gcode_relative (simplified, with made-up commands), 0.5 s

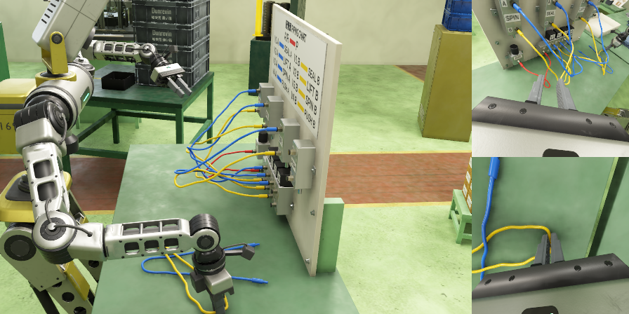R 452 -455 14, 16 7 -98, 36 -93 0, 5. L 379 339 281, 61 -60 -52, -71 -71 0, 25. Base. Camera 383 -1331 758, 10 91 -39, 99 -9 3

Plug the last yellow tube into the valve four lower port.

T1 G91 G1 X-11.9 Y-30.4 Z68.4 A-12.9 B-5.6 C-4.2 S0.0
